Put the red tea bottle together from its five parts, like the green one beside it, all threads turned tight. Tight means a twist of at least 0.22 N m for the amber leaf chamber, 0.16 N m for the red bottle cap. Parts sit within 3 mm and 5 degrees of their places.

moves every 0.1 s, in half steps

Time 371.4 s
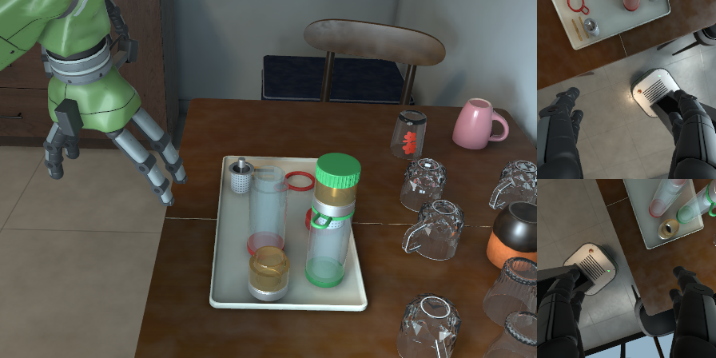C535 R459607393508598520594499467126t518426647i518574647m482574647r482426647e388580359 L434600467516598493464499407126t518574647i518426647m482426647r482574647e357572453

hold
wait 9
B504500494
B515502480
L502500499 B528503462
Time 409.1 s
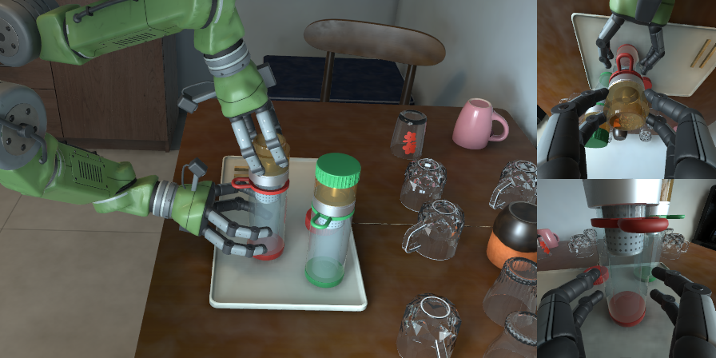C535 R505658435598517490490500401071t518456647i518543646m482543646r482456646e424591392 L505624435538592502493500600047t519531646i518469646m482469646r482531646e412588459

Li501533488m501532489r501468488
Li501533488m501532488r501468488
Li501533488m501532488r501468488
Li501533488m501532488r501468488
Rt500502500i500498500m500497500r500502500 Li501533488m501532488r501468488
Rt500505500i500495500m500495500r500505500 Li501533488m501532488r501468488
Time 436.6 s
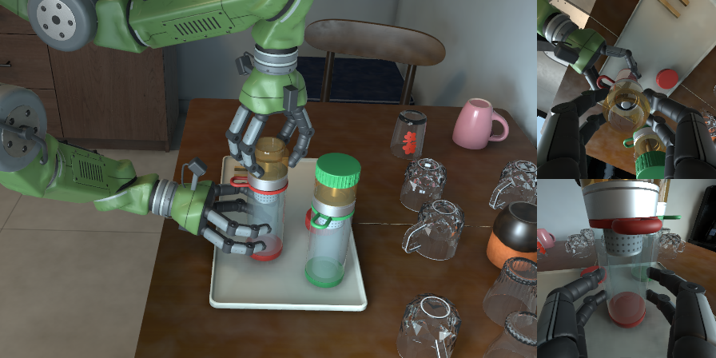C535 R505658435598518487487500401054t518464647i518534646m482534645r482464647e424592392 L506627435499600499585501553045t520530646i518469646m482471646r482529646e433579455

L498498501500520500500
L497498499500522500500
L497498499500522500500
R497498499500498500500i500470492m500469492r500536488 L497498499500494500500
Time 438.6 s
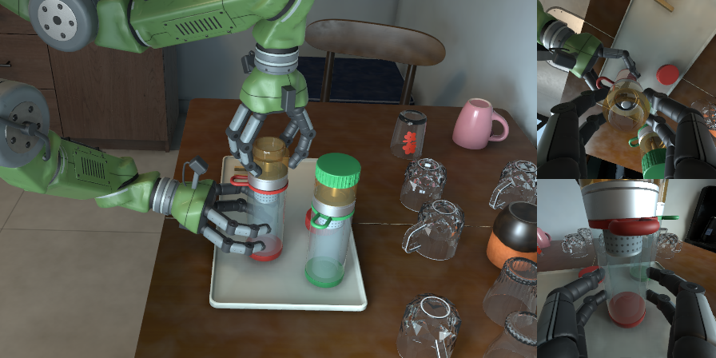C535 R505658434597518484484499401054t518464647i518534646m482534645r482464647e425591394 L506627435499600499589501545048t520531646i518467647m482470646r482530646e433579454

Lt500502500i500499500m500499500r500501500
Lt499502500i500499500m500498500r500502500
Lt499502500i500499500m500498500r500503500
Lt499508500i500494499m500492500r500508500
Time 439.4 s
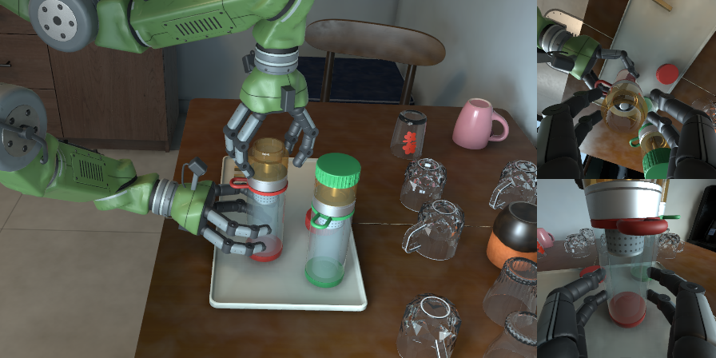C535 R505658434597518486486499401054t518465647i518535646m482535646r482465646e424591393 L506627435499600500590501543066t519540646i518459646m482458646r482539646e434579454

hold
L497494499m500502500
L497486499
L497476499
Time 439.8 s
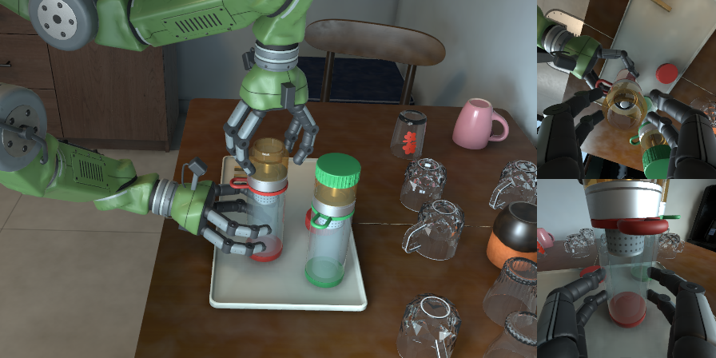C535 R505658434597518487486499401055t518465647i518536647m482535646r482465646e424591393 L506625435499600500590501543065t518540647i518460646m482460646r482540646e434579454

L497468499
L497464499
L498468501
L498478501
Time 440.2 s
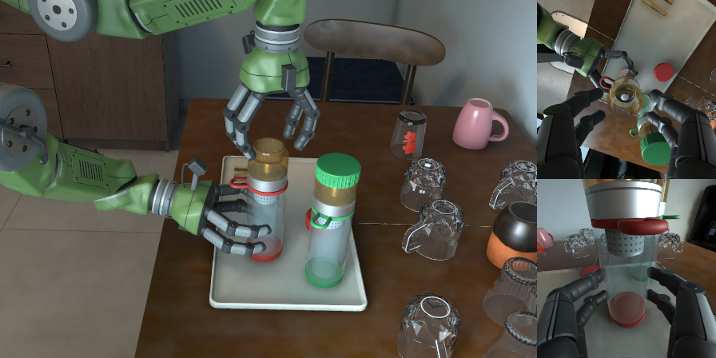C535 R505658434597518487486499401055t518465647i518536647m482535646r482465646e424591393 L506618435499600500590501543065t518540647i518460646m482460646r482540646e434575454

hold
L497496499
hold
hold
L494482508499498498500t500498499i500504500m500503500r500497500
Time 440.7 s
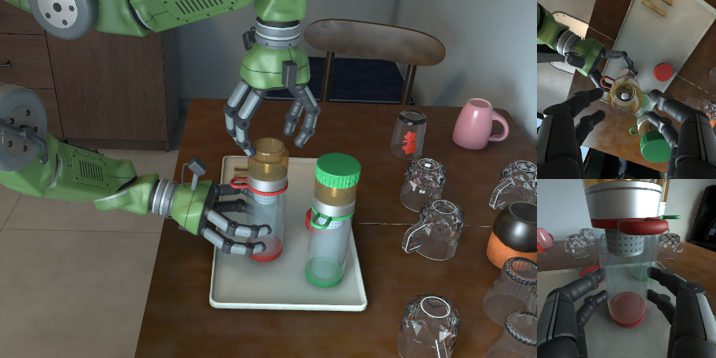C535 R505658434597518487486499401055t518465647i518536647m482535646r482465646e424591393 L506617435499600500590501543064t518540647i518460646m482460646r482540646e434574454

L490466522499494496500t500492499i500511499m500511499r500489499
L486468542497472490500t500497500i500504500m500504500r500496500e470488518
R498498501 L483482558496448487500t500501500i500498500m500498500r500502500
L483498560493426485500i500495501
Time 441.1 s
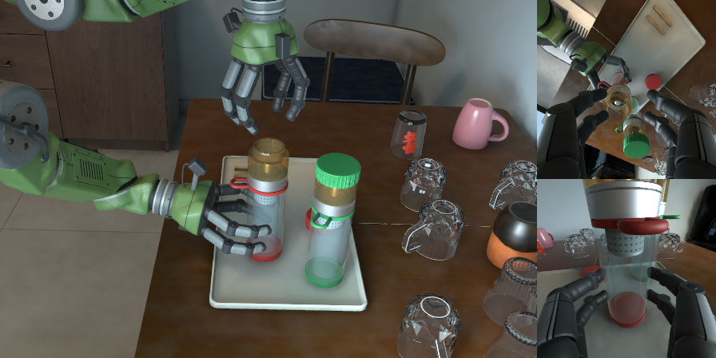C535 R505658435597518487486500401055t518465647i518536647m482536646r482465646e424591393 L503612445507600498576496565057t518537646i518464646m482464646r482536646e428573458

L488510554489412487500
L494518546486408488500
L497520539484408488500
L501524535485408492500
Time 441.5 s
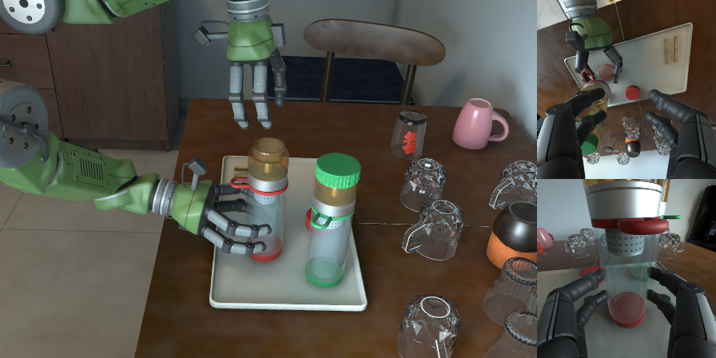C535 R505658435597518487486499401055t518465647i518536647m482536646r482465646e424591393 L503616454518598495518501598061t518538646i518462647m482462646r482538646e419576461

L502528533484408495500
L505532530482410495500
L508534527480410498500e493516504
L513536521479410500500
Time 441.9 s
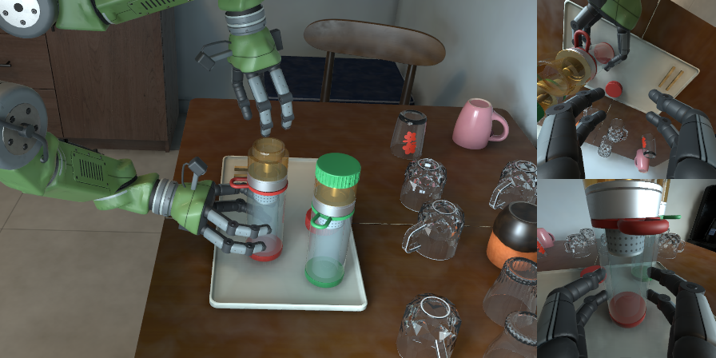C535 R505658435597518487486499401055t518465647i518536647m482536646r482465646e424591393 L505623461523597495454515588061t518538646i518462647m482462646r482538646e415578462

L517536515480408502500
L519538513480408504500
L521540508480410502500
L522540504480410502500r500500501
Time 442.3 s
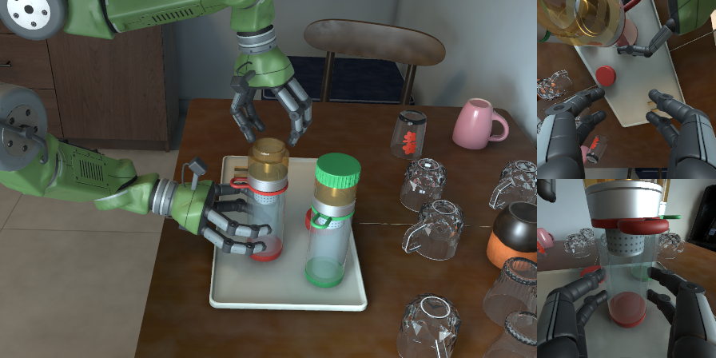C535 R505658435597518487486499401055t518465647i518536647m482536646r482465646e424592393 L510632463523597496410523538061t518538646i518462647m482462646r482538646e418578463

Ri500466489m500466490r500534488 L525538499480410504500
L528538495481408506500
L529538491483408507500
L530538488484408509500
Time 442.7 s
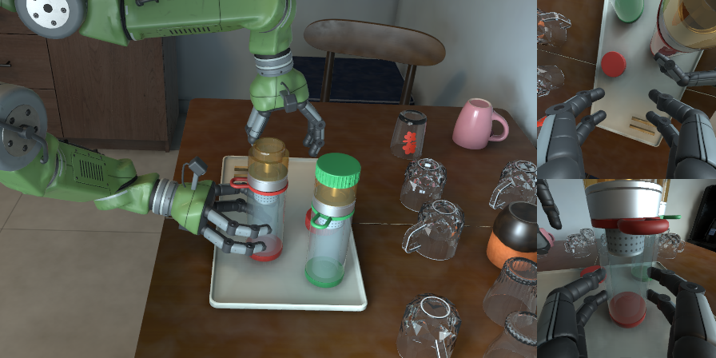C535 R505658435597518487486499401054t518465647i518536647m482536646r482465646e424592393 L516641463519598497406518471061t518538646i518462647m482462646r482538647e425578463

L531536486487408511500
L533534483487408512500
L531536480490408514500
L535540477492410515500
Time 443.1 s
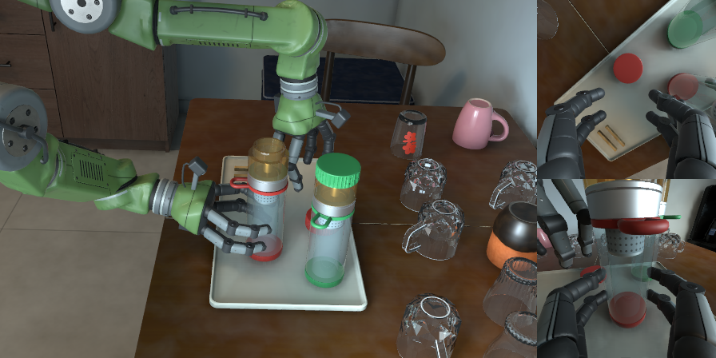C535 R505658435597518487486499401054t518465647i518536647m482536646r482465646e424592393 L522648460512599499437507422061t518538646i518462647m482462646r482538647e438575462

L540542473497418516500
L539542471500438515500
Re500498500 L535540470501460510500e577488484
L526532477499480504500
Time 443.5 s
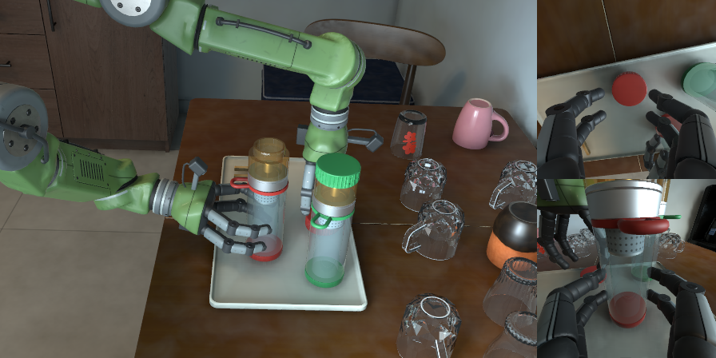C535 R505658435597518487486499401054t518465646i518536647m482536646r482465646e424591393 L530657454500600501478501402061t518538646i518462647m482462646r482538647e456570459

L516522484
L506510492
hold
hold
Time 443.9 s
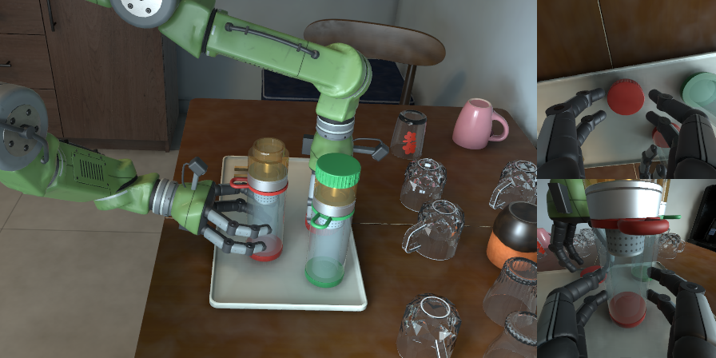C535 R505658435597518487486500401054t518465646i518536647m482536646r482465646e424591393 L532661452500600500481500402061t518538646i518462647m482462646r482538647e460570458

hold
hold
L498506501
L499514503
L499518503
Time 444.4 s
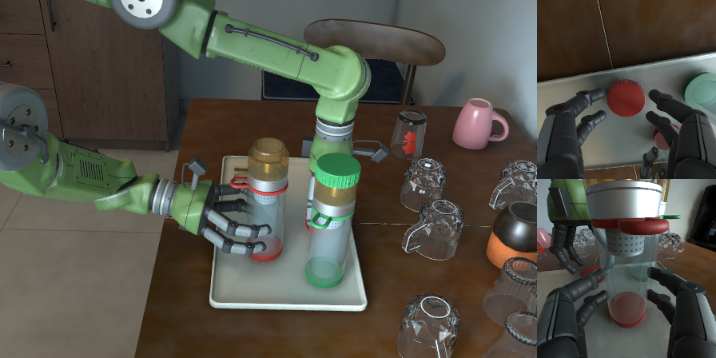C535 R505658435597518487486500401054t518465646i518536647m482536646r482465646e424591393 L532663452500600500481500402061t518538646i518462647m482462646r482538647e460571458

L498518501
L497516499
L497510499
L497506499502500499500
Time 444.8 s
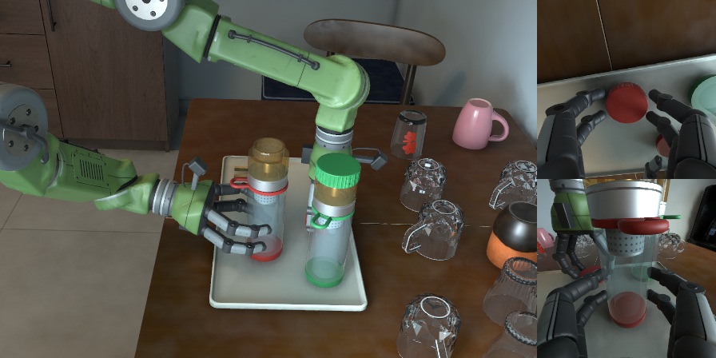C535 R505658435597518487486500401054t518465646i518536647m482536646r482465646e424591393 L532666453500600500481500402061t518538646i518462647m482462646r482538647e462571458

L497502499
hold
Lt500497500i500503500m500503500r500497500
Lt500495500i500505500m500505500r500495500
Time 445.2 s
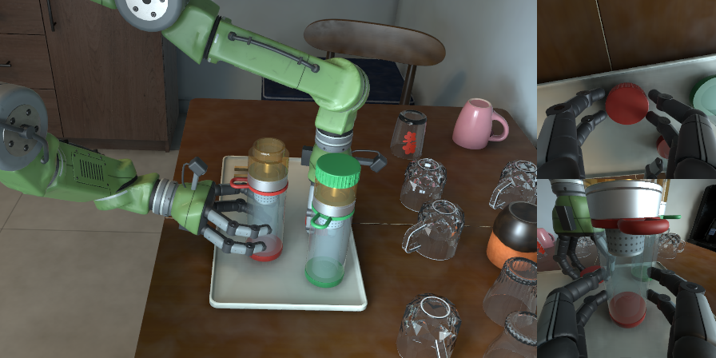C535 R505658435597518487486500401054t518465646i518536647m482536646r482465646e424591393 L532667453500600501481501402060t518538646i518462647m482462646r482538647e462571458

Li500505500r500495500
Lt500495500i500505500m500505500r500495500
Lt500495500i500505500m500505500r500495500
Li500505500m500500501r500494500
Lt500499500i500502500m500501500r500498499
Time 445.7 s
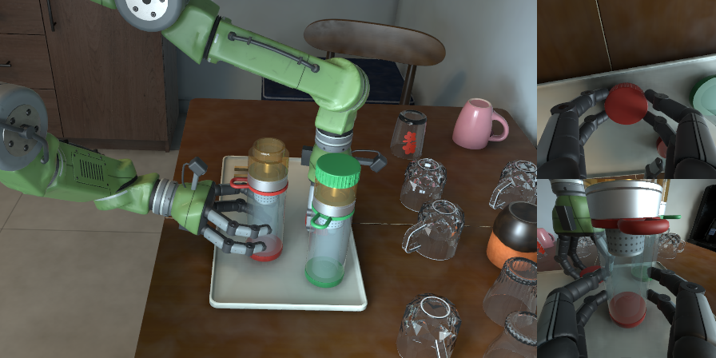C535 R505658435597518487486500401054t518465646i518536647m482536646r482465646e424591393 L532667453500600501481501402048t518532647i518468647m482466647r482532647e462571458

Lt500491498i500514497m500515497r500486497
Lt500482495i500527491m500529491r500474491
Lt500476492i500535487m500535487r500466487
Li500533487m500533488
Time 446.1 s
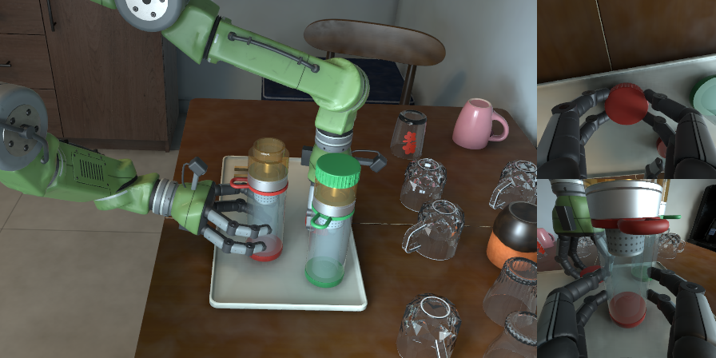C535 R505658435597518487486500401054t518465646i518536647m482536646r482465646e424591393 L532667453500600501481501402044t519530646i518470646m482469646r482530646e462571458

Li500532489m500532489
Lt500478493i500532488
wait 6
L494480502
L491464505
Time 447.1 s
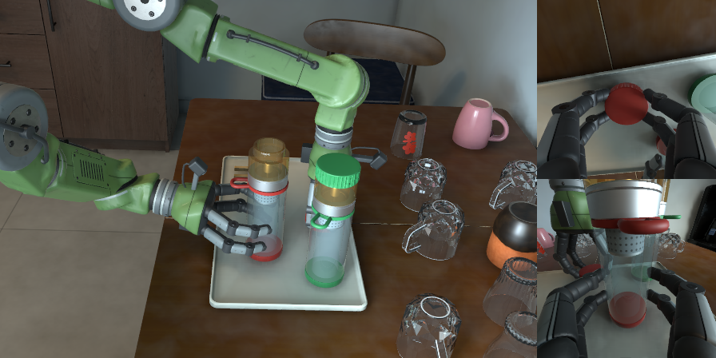C535 R505658435597518487486500401054t518465646i518536647m482536646r482465646e424591393 L532664453500600501481501402044t519530646i518470646m482469646r482530646e461571458

L479450513e465504509
L467442521e452508513
Re500504500 L453432530500504500500e440504515
L442426535501506502500
